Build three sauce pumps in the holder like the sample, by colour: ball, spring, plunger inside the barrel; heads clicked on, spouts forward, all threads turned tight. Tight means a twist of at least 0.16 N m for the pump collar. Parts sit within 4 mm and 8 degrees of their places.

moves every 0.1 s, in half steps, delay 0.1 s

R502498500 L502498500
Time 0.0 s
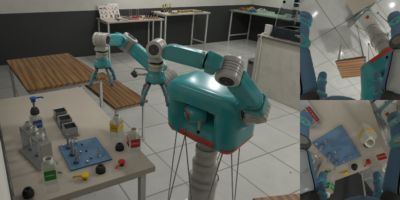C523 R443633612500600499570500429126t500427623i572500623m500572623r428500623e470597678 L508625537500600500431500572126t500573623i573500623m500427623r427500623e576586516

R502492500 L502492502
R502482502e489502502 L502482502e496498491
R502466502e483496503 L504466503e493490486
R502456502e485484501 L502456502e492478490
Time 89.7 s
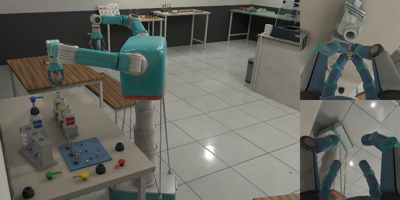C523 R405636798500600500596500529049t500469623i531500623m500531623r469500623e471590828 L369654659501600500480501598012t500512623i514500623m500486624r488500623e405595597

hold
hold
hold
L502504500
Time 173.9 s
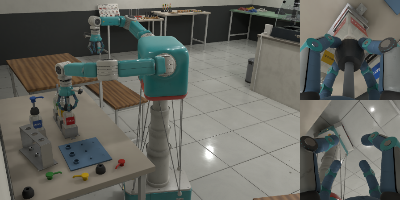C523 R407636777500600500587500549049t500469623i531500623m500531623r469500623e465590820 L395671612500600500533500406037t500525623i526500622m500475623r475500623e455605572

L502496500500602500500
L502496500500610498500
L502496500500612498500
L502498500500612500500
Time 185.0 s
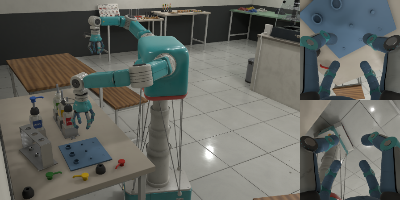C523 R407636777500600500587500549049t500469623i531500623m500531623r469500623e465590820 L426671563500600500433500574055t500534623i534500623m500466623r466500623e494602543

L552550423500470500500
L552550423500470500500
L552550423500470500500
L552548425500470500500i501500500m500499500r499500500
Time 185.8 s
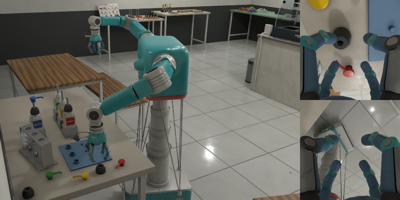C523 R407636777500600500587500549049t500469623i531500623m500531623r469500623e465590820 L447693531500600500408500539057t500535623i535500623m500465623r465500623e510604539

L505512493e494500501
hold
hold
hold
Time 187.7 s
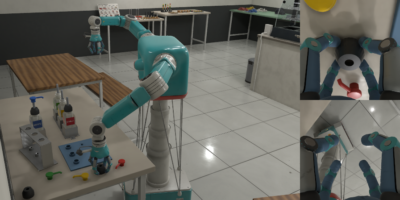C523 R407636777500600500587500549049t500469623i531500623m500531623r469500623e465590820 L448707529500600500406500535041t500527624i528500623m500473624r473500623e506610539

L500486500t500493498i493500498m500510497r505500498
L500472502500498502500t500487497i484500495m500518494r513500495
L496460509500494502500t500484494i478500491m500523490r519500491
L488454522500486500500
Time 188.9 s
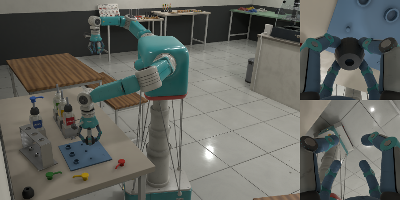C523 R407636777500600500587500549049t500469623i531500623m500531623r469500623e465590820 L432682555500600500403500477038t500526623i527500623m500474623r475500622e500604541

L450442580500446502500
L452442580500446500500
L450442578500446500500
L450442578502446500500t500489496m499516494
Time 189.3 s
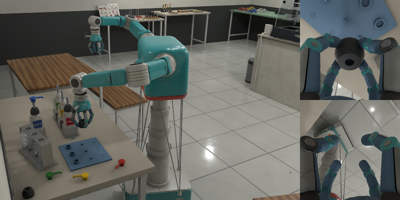C523 R407636777500600500587500549049t500469623i531500623m500531623r469500623e465590820 L422670572500600500419500442038t500526623i527500623m500474623r475500622e488601545

L450442580502446500500m499516494
L452442580500448502500m499516494
L452442580500448502500m499516494
L452444580500446500500
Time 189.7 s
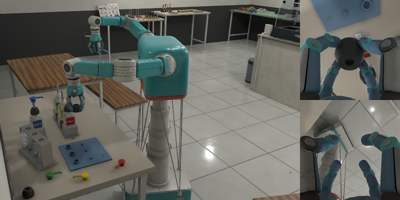C523 R407636777500600500587500549049t500469623i531500623m500531623r469500623e465590820 L411658589500600500447500415038t500526623i527500623m500474623r475500622e474598554

L449452582500444500500m499516494
L447460585500442502500m499516494e437480571
L444472589500440502500m499516494e437480581
L443480591502440502500m498516494e438494586
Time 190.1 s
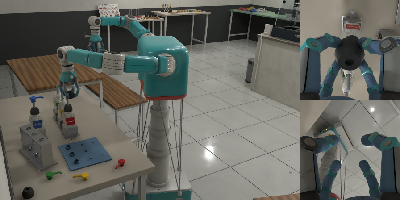C523 R407636777500600500587500549049t500469623i531500623m500531623r469500623e465590820 L400648607500600500486500401038t500526623i527500623m500474623r475500622e461595567

L443488591502440500500m498516494e445500591
L446492587500440500500m498516494
L455494575500450502500m498516494
L466500561500460502500m498516494
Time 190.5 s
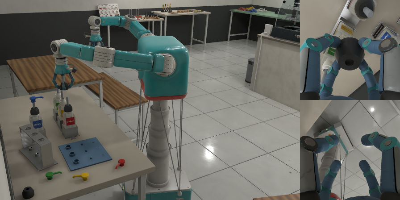C523 R407636777500600500587500549049t500469623i531500623m500531623r469500623e465590820 L387645627500600500531500405038t500526623i527500623m500474623r475500622e449593588

L479510537500474502500m498516494
L491516517500488502500m498516494
L497510504m498516494
Lm498516494
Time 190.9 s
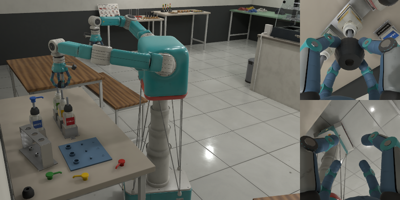C523 R407636777500600500587500549049t500469623i531500623m500531623r469500623e465590820 L382648636500600500550500413038t500526623i527500623m500474623r475500622e445595599

L502498500m498516494r512499496
Lm498516494
L502500498m498516494
L502508498m498516494
L502520500m497516494
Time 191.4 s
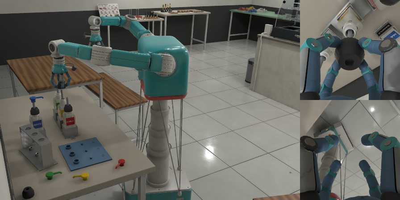C523 R407636777500600500587500549049t500469623i531500623m500531623r469500623e465590820 L382649636499600500550500413038t500526623i527500623m500474623r475500623e445596598

L502530500m497516494
L502536500i487499496m497516494
L502534500m497516494
L502530500m497516494
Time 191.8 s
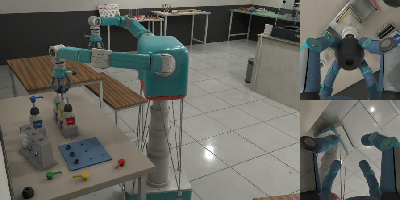C523 R407636777500600500587500549049t500469623i531500623m500531623r469500623e465590820 L382656636499600500550500413038t500526623i527500623m500474623r475500623e444599598

L502536500m497517494
L502544500m497517494
L502540498m497517494
L502530500i486499495m497517493
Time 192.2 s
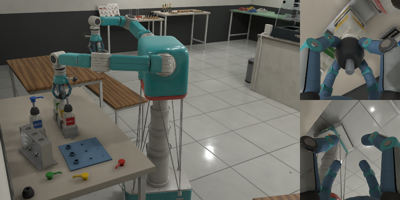C523 R407636777500600500587500549049t500469623i531500623m500531623r469500623e465590820 L382665636499600500550500413038t500526623i527500623m500474623r475500623e444603598

L502524500i487499495m497517493
L502516500i487499495m497517493r512499495
L502508500m497517494r512499496
L502502500i487499496m497517494
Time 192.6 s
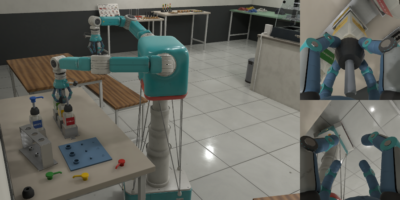C523 R407636777500600500587500549049t500469623i531500623m500531623r469500623e465590820 L382670636499600500550500413038t500526623i527500623m500475623r475500623e443606598

Lt500487495i485499495m497519492r514499494
Lt500486494i483499494m497520491r516499493
L502502500500504500500t500483493i479499492m497524489r519499492
L502502500500530498500t500483492i478499491m496525488r520499491
L502502502500560498500i478499491m496525488r520499491
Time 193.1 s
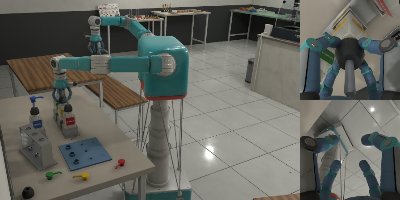C523 R407636777500600500587500549049t500469623i531500623m500531623r469500623e465590820 L382670636499600500549500413038t500526623i527500623m500475623r475500623e443607598

L502502502500586500500i479499491m496525488r520499491
L502500502500604500500i479499491m496525488r520499491
L500500502500612500500i479499491m496525488r520499491
L500502502500612500500i479499491m496525488r520499491
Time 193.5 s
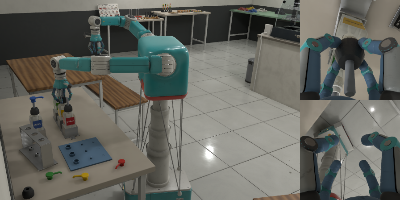C523 R407636777500600500587500549049t500469623i531500623m500531623r469500623e465590820 L382670636499600500493500400037t500525622i527500623m500475623r476500622e443607598

L500500502498612500500i479499491m496525488r520499491
L500500502498612500500i479499491m496525488r520499491
L500502502500614498500i479499491m496525488r520499491
L502502502500614498500i479499491m496525488r520499491
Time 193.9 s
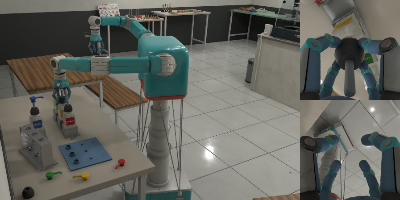C523 R407636777500600500587500549049t500469623i531500623m500531623r469500623e465590820 L382670636499600500422499437037t500525622i527500623m500475623r476500622e443608598

L502502502500612500500i479499491m496525488r520499491
L502502502500612500500i479499492m496525488r520499491
L502502502500614500500i479499492m496525488r520499491
L502502502500612500500i479499492m496525488r521499491
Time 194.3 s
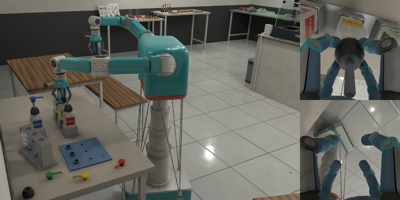C523 R407636777500600500587500549049t500469623i531500623m500531623r469500623e465590820 L382670636500600500401499515037t500525622i527500623m500475623r476500622e443609598

L502500502500612500500i479499492m496525488r521499491
L502500502500612500500i479499492m496525488r521499491
L502502502500614500500i479499492m496525488r521499491
L502502502500614498500i479499492m496525488r521499491
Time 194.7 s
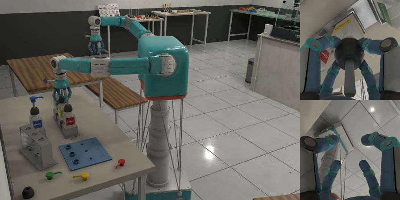C523 R407636777500600500587500549049t500469623i531500623m500531623r469500623e465590820 L382670637499600500444499583037t500525622i527500623m500475623r476500622e443610597

L502502500498614498500i479499491m496525488r521499491
L504502501500614500500i479499491m496525488r521499491
L504502501500612500500i479499491m496525487r521499490
L502502500500612498500i479499491m496525487r521499490
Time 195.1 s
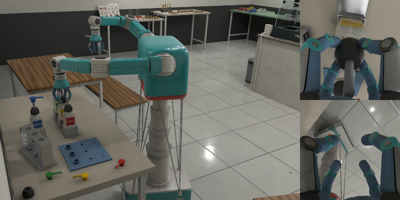C523 R407636777500600500587500549049t500469623i531500623m500531623r469500623e465590820 L382670636499600500513500599037t500525622i527500623m500475623r476500622e443610597

L502502502500614498500i479499491m496525487r521499490
L504502501500614498500i479499492m496525488r521499491
L504502501500612500500i479499491m496525487r520499491
L502500500500610500500i479499491m496525487r520499491
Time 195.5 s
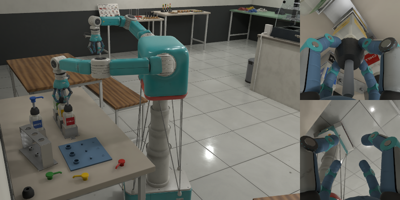C523 R407636777500600500587500549049t500469623i531500623m500531623r469500623e465590820 L382670636500600500588500548037t500525622i527500623m500475623r476500622e443611597

L502500500498598500500i479499491m496525487r520499491
L502500500498578500500t500487495i484499494m498520492r516499494
L502500502500544500500t500496499i494500499m499507498r506500499
L502500502500510500500t500501500i501500500m500499500r499500500
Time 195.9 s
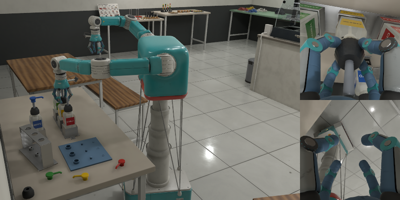C523 R407636777500600500587500549049t500469623i531500623m500531623r469500623e465590820 L382670636499600500598501481037t500525622i527500623m500475623r476500622e444611597

L502500502500474500500t500502500i502500500m500498500r498500500
L502500500500442500500t500503500i503500500m500497500r497500500
L502500500502416500500t500504500i504500500m500496500r497500500
L502498500502398500500t500505500i504500500m500495500r495500500
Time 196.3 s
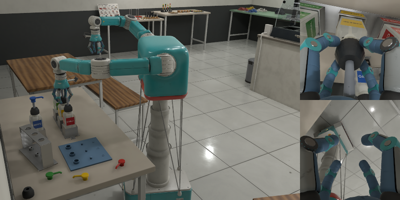C523 R407636777500600500587500549049t500469623i531500623m500531623r469500623e465590820 L382670636499600500600501496043t500528623i529500623m500472623r473500623e443611597

L502496500500390500500t500503500
L502496502500388502500
L502496500500388502500
L502496498500388500500
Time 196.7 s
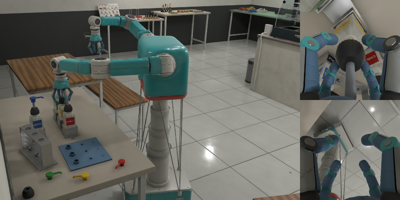C523 R407636777500600500587500549049t500469623i531500623m500531623r469500623e465590820 L382671636500600500574500568051t500532623i533500623m500468623r468500623e443611597

L502498500500390500500
L502498502500390502500
L500496500502390502500
L500496498502388502500
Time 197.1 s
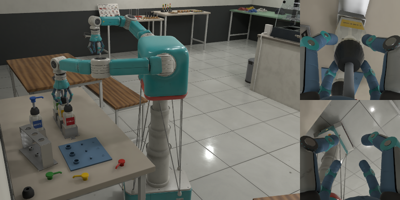C523 R407636777500600500587500549049t500469623i531500623m500531623r469500623e465590820 L382671636500600500500500600052t500532623i533500623m500467623r468500623e443611597

L502498500500388500500
L502496502500388500500
L502496500500388502500
L502496498500388502500
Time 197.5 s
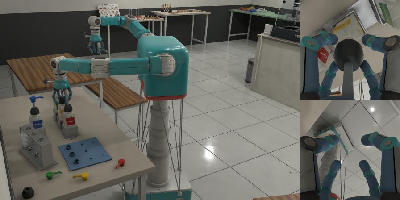C523 R407636777500600500587500549049t500469623i531500623m500531623r469500623e465590820 L382671636500600500434500575052t500532623i533500623m500467623r468500623e443610597

L502498500500390502500
L500498502500390500500
L502496502502390500500
L502496500502390502500
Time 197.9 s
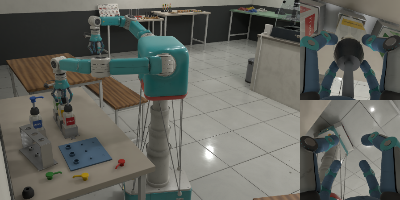C523 R407636777500600500587500549049t500469623i531500623m500531623r469500623e465590820 L382671636500600500400500491052t500532623i533500623m500467623r468500623e443610598

L502496498500388502500
L502496500500388500500
L502498502500388500500
L502498500500390500500
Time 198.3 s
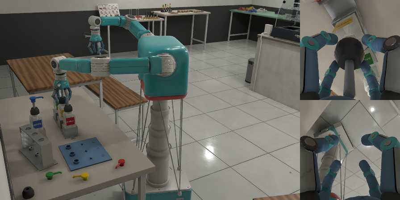C523 R407636777500600500587500549049t500469623i531500623m500531623r469500623e465590820 L382670636499600500439500421052t500532623i533500623m500467623r468500623e443609597

L502498498500390500500
L500496500500392502500t500496500i495500500m500505500r504500500
L500496500500406502500m500506500r505500500
L502496500502424500500t500496500i495500500r505500500
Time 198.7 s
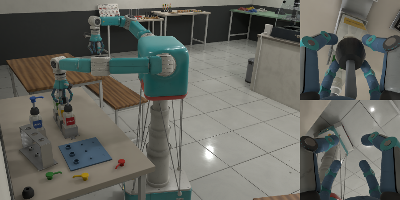C523 R407636777500600500587500549049t500469623i531500623m500531623r469500623e465590820 L382670636500600500516500401051t500532623i532500623m500468623r468500623e443608598

L502498500502456500500t500496500i495500500m500506500r505500500
L502498500t500496500i495500500m500506500r505500500
L502498500500498500500t500498500i499500500m500506500r505500500
Lt500497499i494500498m500506498r505500498
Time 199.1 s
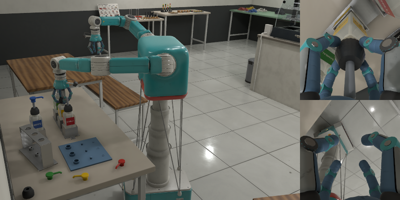C523 R407636777500600500587500549049t500469623i531500623m500531623r469500623e465590820 L382670636500600500550501413041t500528623i527500624m500474624r473500623e443608598

Lt500491496i485500494m500515493r514500494
Lt500484494i477500490m500522489r522500490
L502496500500506500500t500484493i476500489m500523488r523500489
L502496500500530500500
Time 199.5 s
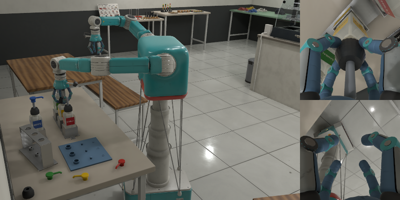C523 R407636777500600500587500549049t500469623i531500623m500531623r469500623e465590820 L382671636500600501549501413038t500526623i526500623m500475623r475500623e443608598

L502496500500558500500m500522489
L502496500500584500500r522500490
L502498500500602500500
L502498500500610500500
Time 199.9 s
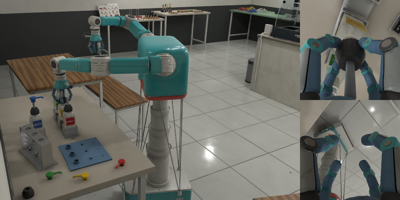C523 R407636777500600500587500549049t500469623i531500623m500531623r469500623e465590820 L382671636500600501503501400037t500526623i526500623m500475623r475500623e443609598

L502498500500612500500
L502496500498610500500
L502496502498612500500
L500496502500612500500
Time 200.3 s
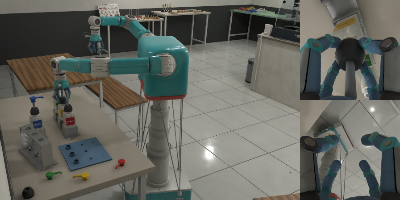C523 R407636777500600500587500549049t500469623i531500623m500531623r469500623e465590820 L382671636500600500428500430037t500526623i526500623m500475623r475500623e443609598

L500498500500610500500
L502498500500612500500
L502498500500612500500
L502498500500612500500
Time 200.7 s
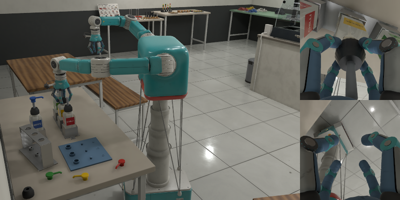C523 R407636777500600500587500549049t500469623i531500623m500531623r469500623e465590820 L382671636500600500400500505037t500526623i526500623m500476623r475500623e443610598

L502498500500612500500
L502498500500612500500
L502498500500612500500
L502498500500612500500
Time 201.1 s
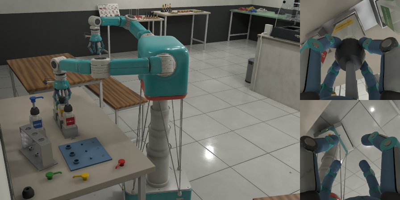C523 R407636777500600500587500549049t500469623i531500623m500531623r469500623e465590820 L382671636499600500437500577037t500526623i526500623m500476623r475500623e443611597

L502498500500612498500
L502498500500610498500
L502498502500610500500
L502498500500612500500
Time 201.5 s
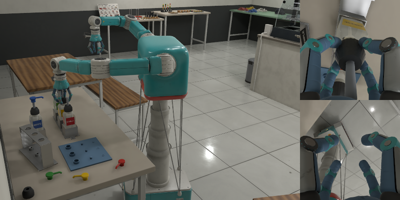C523 R407636777500600500587500549049t500469623i531500623m500531623r469500623e465590820 L382671636500600500514500599037t500526623i526500623m500475623r475500623e443611597

L500498500500612500500
L500498500500612500500
L502498500500610500500i477501490m500522490r522501490
L502498500500612500500i477501490r522501490
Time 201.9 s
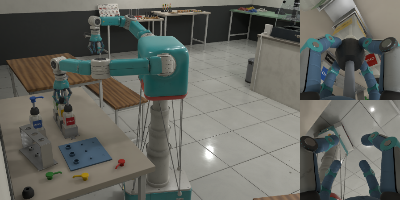C523 R407636777500600500587500549049t500469623i531500623m500531623r469500623e465590820 L382671636499600500582500557037t500526623i526500623m500475623r475500623e443611597

L502498500500610498500i477501490r522501490
L502498502500594498500i477501490r522501490
L502498502500576500500t500488495i483501493m500517493r517501493
L502498500500542500500t500496499i494500498m500506498r506500498
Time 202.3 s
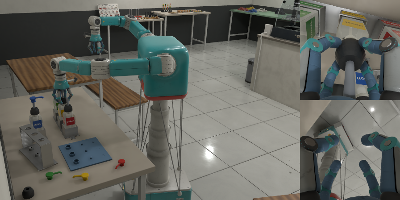C523 R407636777500600500587500549049t500469623i531500623m500531623r469500623e465590820 L382671636500600500599500486037t500526623i526500623m500475623r475500623e443612597

L502498500500510500500t500501500i501500500m500499500r499500500
L500498500500472500500t500502500i502500500m500498500r498500500
L500498500500442502500t500503500i503500500m500497500r497500500
L502498500500416502500t500504500i504500500m500496500r496500500
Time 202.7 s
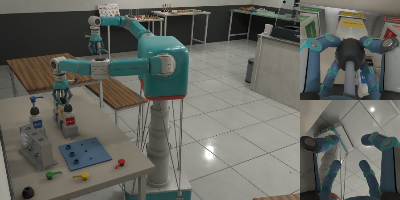C523 R407636777500600500587500549049t500469623i531500623m500531623r469500623e465590820 L382671636500600500599500489042t500529623i528500623m500473623r473500623e443612598

L502496500502398502500t500504500
L502496500502390500500t500501500
L502496500500388500500
L502498500500390500500
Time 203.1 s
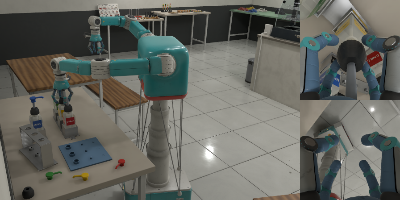C523 R407636777500600500587500549049t500469623i531500623m500531623r469500623e465590820 L382671636500600500580500560049t500532623i531500623m500470623r469500623e443612597

L502498500500388502500
L502498498500388502500
L502496498500388502500
L502496500502388500500
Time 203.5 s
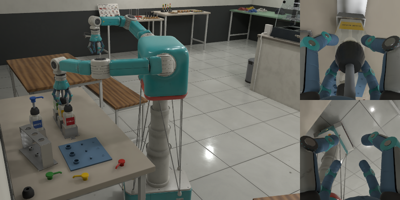C523 R407636777500600500587500549049t500469623i531500623m500531623r469500623e465590820 L382671636499600500510500599048t500531623i532500623m500469623r469500623e443611597

L502496500502390500500i501500500m500499500r499500500
L502498500500388500500
L502498500500390502500
L502496500500390502500m500499500
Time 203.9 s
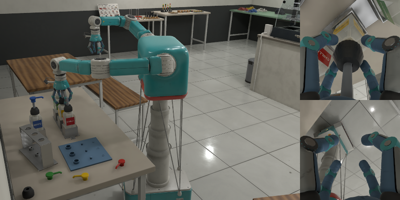C523 R407636777500600500587500549049t500469623i531500623m500531623r469500623e465590820 L382671636500600500433500575049t500531623i532500623m500469623r468500623e443611597

L500496500500390500500t500501500
L502498500500390500500
L502498500500390502500
L502496500500388502500t500501500r499500500
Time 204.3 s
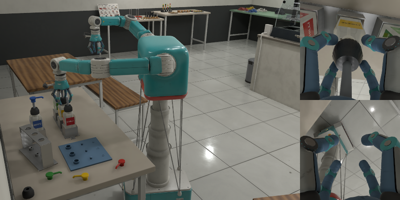C523 R407636777500600500587500549049t500469623i531500623m500531623r469500623e465590820 L382671636500600500400500503051t500532623i532500623m500468623r468500623e443611598

L502496500502388502500
L502496500502388500500
L500496500500388500500
L502498500500388500500e497492506
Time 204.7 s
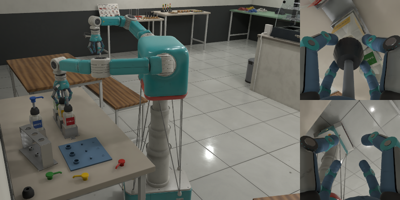C523 R407636777500600500587500549049t500469623i531500623m500531623r469500623e465590820 L382671636500600501431500427051t500533623i532500623m500468623r467500623e443610597

L502498500500390502500
L502496498500390502500
L502496500502392500500t500496500i496500500m500505500r504500500
L502496500502404500500i495500500r505500500
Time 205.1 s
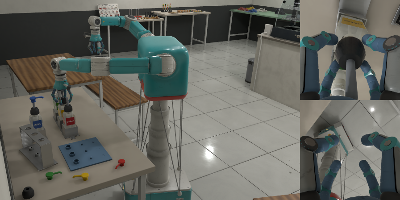C523 R407636777500600500587500549049t500469623i531500623m500531623r469500623e465590820 L382671636499600500506500400051t500533623i532500623m500468623r467500623e443609598

L502498500500424500500t500496500i495500500m500505500
L502498500500456500500t500495500i495500500m500505500r505500500
Li495500500m500505500r505500500
Lt500500501i497500500m500503500r505500500
